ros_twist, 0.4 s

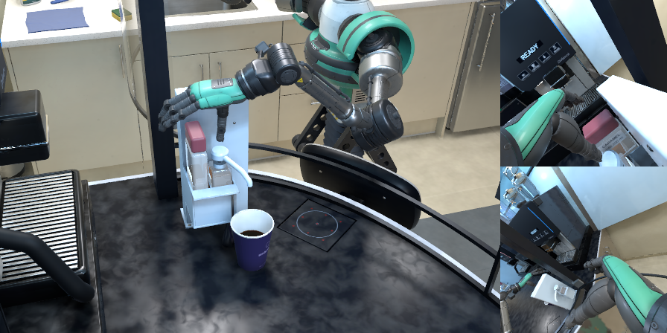R 437 -51 459, -8 93 -36, 98 2 -18, 96, tips 15 -12 123, 21 106 124, 4 106 125, -13 107 122, -28 104 102. L 555 499 299, 37 -9 -92, -91 15 -38, 96, tips 15 12 123, 21 -102 126, 4 -106 125, -13 -107 122, -28 -105 102. Camera 722 1474 902, -23 -78 -58, -96 27 1

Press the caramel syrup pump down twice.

right_twist: {linear: {x: 0.000, y: 0.000, z: 0.000}, angular: {x: 0.00, y: 0.00, z: 0.00}}
right_gripper: {position: 0.096}
right_thumb: {thumb_x: 0.000, thumb_y: 0.000, thumb_z: 0.000}
right_index: {index_x: 0.000, index_y: 0.000, index_z: 0.000}
right_middle: {middle_x: 0.000, middle_y: 0.000, middle_z: 0.000}
right_ring: {ring_x: 0.000, ring_y: 0.000, ring_z: 0.000}
right_little: {little_x: 0.000, little_y: 0.000, little_z: 0.000}
left_twist: {linear: {x: 0.004, y: -0.004, z: -0.002}, angular: {x: 0.01, y: -0.02, z: -0.01}}
left_gripper: {position: 0.096}
left_thumb: {thumb_x: 0.000, thumb_y: 0.000, thumb_z: 0.000}
left_index: {index_x: 0.000, index_y: 0.000, index_z: 0.000}
left_middle: {middle_x: 0.000, middle_y: 0.000, middle_z: 0.000}
left_ring: {ring_x: 0.000, ring_y: 0.000, ring_z: 0.000}
left_little: {little_x: 0.000, little_y: 0.000, little_z: 0.000}
